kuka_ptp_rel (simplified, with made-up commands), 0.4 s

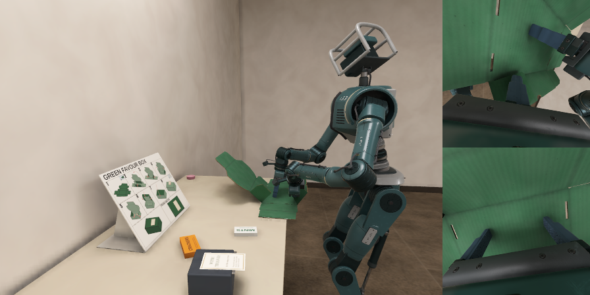R joints 27 7 -52 92 17 -96 52, 424 -18 796, 21 0 -98, 0 -100 0, 109. L joints 19 48 -52 112 75 -55 38, 329 89 821, -1 -66 -75, -1 -75 67, 0. Torso joints 446. Base. Camera 345 1390 1266, 25 -96 -16, -97 -25 -4

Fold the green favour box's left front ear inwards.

R: GRIP(110.0)
L: PTP_REL {A1 0.07, A2 4.99, A3 2.13, A4 3.11, A5 -3.29, A6 0.40, A7 2.92}
